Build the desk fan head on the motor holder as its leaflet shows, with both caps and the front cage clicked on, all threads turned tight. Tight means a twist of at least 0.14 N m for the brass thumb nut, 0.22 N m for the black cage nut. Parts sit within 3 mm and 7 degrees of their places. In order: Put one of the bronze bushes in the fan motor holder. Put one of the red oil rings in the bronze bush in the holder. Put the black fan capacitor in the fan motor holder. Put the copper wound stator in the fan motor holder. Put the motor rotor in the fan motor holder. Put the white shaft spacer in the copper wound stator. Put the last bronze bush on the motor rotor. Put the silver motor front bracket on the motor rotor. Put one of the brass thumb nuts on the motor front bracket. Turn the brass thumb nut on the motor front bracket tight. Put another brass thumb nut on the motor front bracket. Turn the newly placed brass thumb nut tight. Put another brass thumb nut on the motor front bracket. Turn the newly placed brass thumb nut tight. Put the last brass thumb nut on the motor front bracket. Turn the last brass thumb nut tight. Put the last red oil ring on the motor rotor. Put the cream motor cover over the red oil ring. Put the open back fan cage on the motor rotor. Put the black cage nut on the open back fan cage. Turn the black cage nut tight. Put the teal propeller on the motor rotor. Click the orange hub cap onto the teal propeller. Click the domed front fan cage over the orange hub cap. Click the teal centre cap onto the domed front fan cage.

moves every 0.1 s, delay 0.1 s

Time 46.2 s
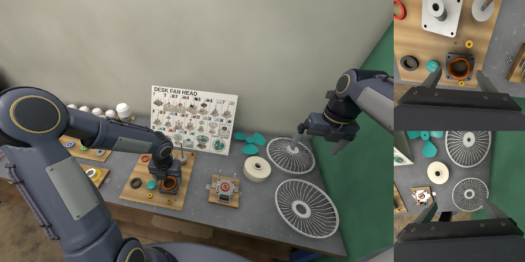C546 R595613339500600500598500480110e582541263 L473667339501600500599499486085e432551304

L500517499
L500512499
L500506499
hold
hold
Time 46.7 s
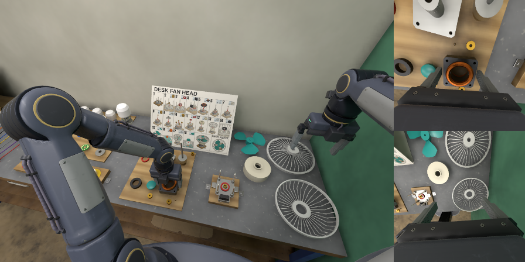C546 R595613339500600500598500480110e582541263 L473674339501600500599499487085e434554310

L500499499500500500460
L500500499500500500460
L500500499500500500460
hold
L500499499501500500460
L500499500501500500490
L500499500500500500490
L500499500500500500490
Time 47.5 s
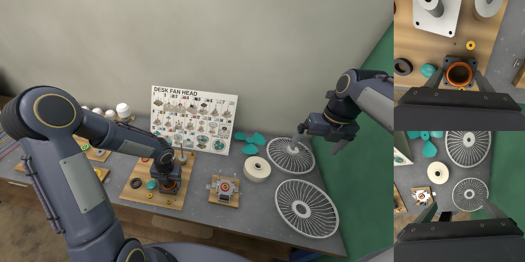C546 R595613339500600500598500480110e582541263 L473674339500600500599500487076e434554310

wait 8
L500498500
hold
hold
hold
L500485499
L501470499
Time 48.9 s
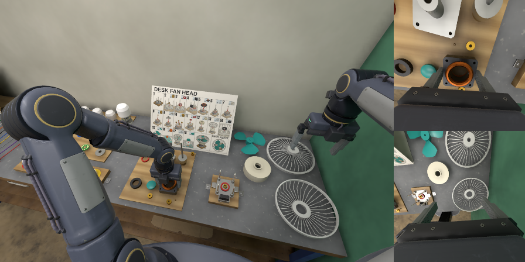C546 R595613339500600500598500480110e582541262 L474674339500600500599500487076e434554310

L504456498500501500500
L510449498
L520449499500501500500
L531456498500501500500
L542466497500502500500
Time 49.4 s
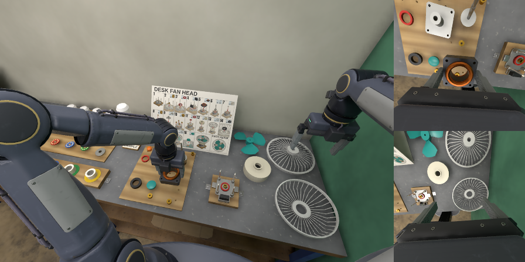C546 R595613339500600500598500480110e582541263 L480651339500600500599500485076e432547296

L548477497
L553487497500501500500
L555493497500501500500e527509529
L555497497501502500500
L553499497
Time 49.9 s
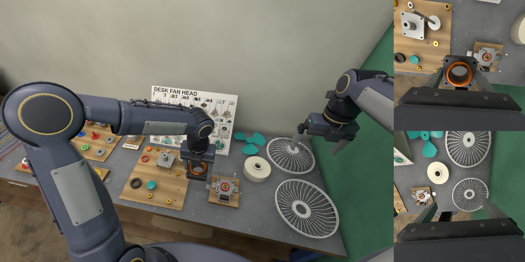C546 R595613339500600500598500480110e581541263 L506642338499600500598501483076e443548304

L553502496500501499500
L551507496500502499500
L539513497
L523516498
L508513500
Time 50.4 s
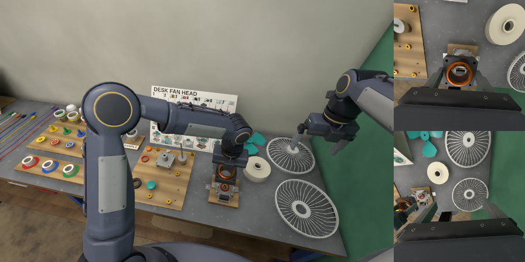C546 R595614339500600500598500480110e581541262 L531647337500600500598500480076e462554315

L501508500
L499503499
hold
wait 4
L498497499
hold
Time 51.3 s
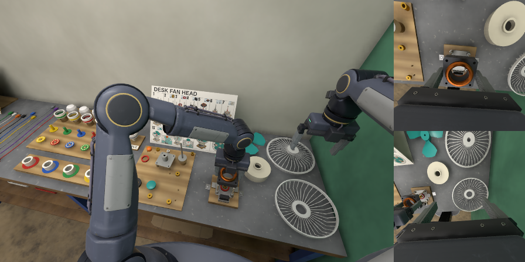C546 R595613339500600500598500480110e581541262 L532651337500600500598500480076e465556318

hold
hold
L499498499
L499499499
L499501499
L499502499
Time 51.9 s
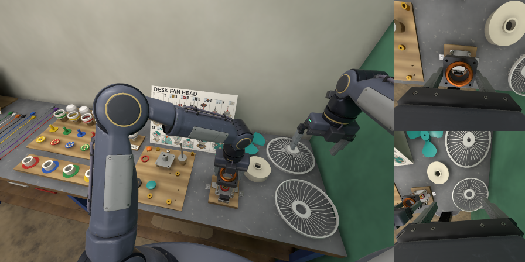C546 R595613339500600500598500480110e581541262 L532652337500600500598500480076e465556317

L499503499
L499503499
hold
hold
hold
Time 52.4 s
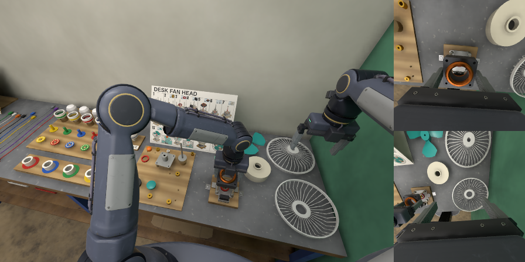C546 R595613339500600500598500480110e581541262 L532654337500600500598500480076e466557318

L499505499
L499513499e503508508
L499517499
L499517499
L499516499
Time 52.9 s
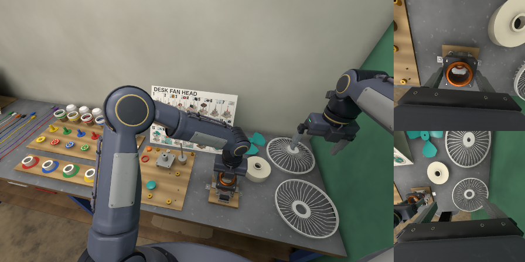C546 R595613339500600500598500480110e581541262 L532660337500600500598500480076e467559320

L499515499
L499511499
L499507499
hold
hold
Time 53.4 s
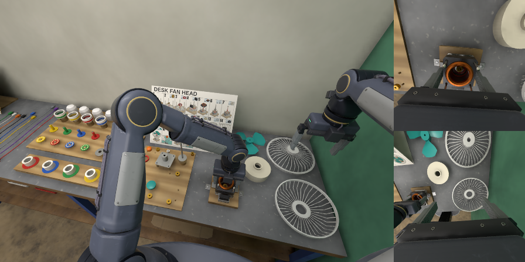C546 R595613339500600500598500480110e581541262 L532667337500600500598500480076e470562323

L499500499500500500512
hold
hold
hold
hold
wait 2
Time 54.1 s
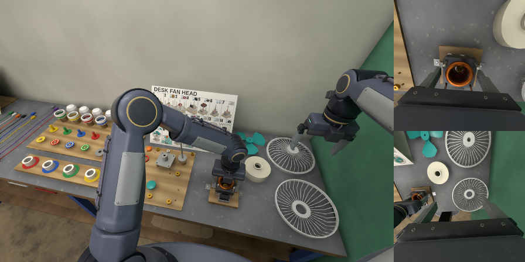C546 R595614339500600500598500480110e581541263 L532667337500600500598500480088e470563323

hold
L500485499
L500470499
L499458500
L497453501500500500460
L491450505500500500460
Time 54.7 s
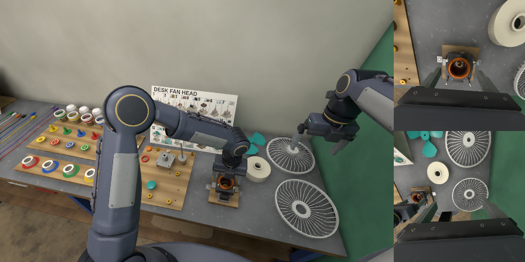C546 R595613339500600500598500480110e581541262 L532657337500600500598500480088e466558319

L483449511500500500460e477487486
L472457519e473491489
L464468525500500501460e472494491
L457479530500500501460
L454488533
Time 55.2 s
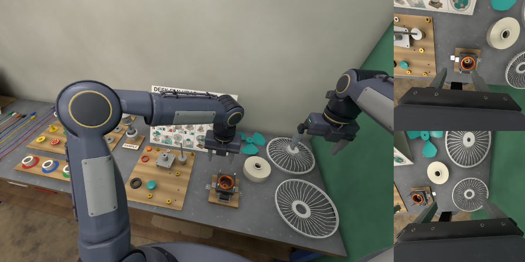C546 R595613339500600500598500480110e581541263 L522634344500600500598500480053e454552312

L453496533
L453500533
L454503533
L455507532
L464514525
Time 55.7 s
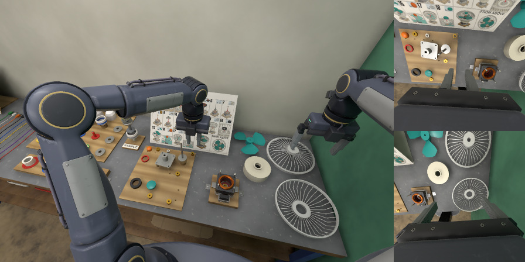C546 R595613339500600500598500480110e581541263 L497631362500600500598500480028e442552310

L476518517
L487516509
L496511502e496506506
hold
hold
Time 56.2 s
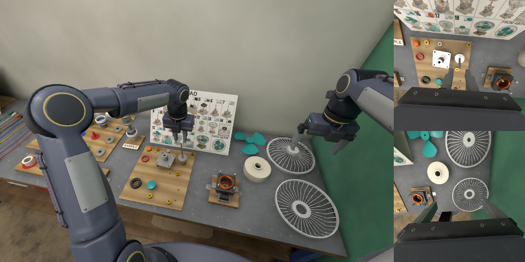C546 R595613339500600500598500480110e581541262 L486639371500600500598500480028e438556313

L500499499
hold
L500502499
L500511499
L500522499
L500530499
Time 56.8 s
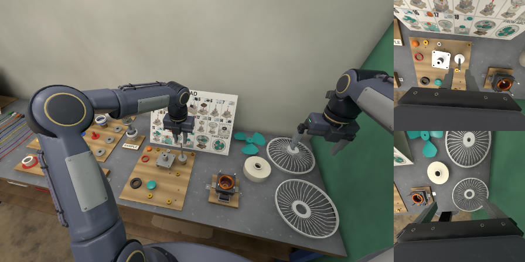C546 R595613339500600500598500480110e581541262 L486641371500600500598500480028e438556314

L500534499
L500533499
L500529499
L499521499
L499514499
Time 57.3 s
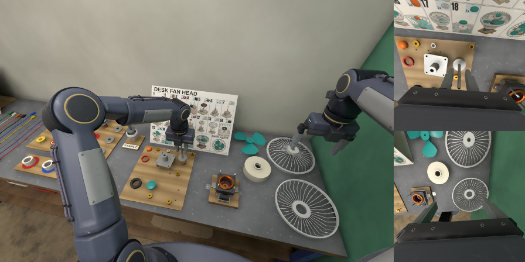C546 R595613339500600500598500480110e581541262 L486658371500600500598500480028e439561320

hold
L500501499
hold
L500499499500500500472
hold
hold
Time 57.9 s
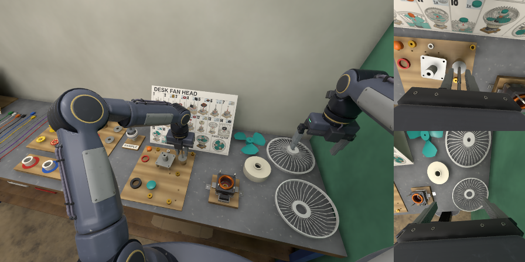C546 R595613339500600500598500480110e581541262 L486662371500600500598500480028e440563322

hold
hold
hold
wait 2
L500485499
L500470499
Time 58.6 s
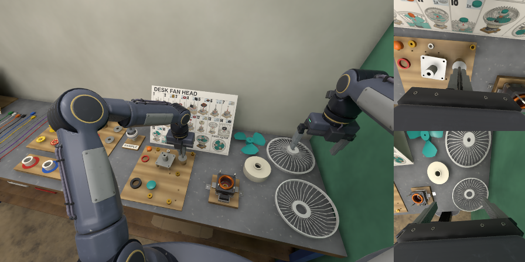C546 R595613339500600500598500480110e581541262 L486662370500600500598500480008e440563322

L503454497
L508448493
L518450486e502486484
L527457480
L536472473
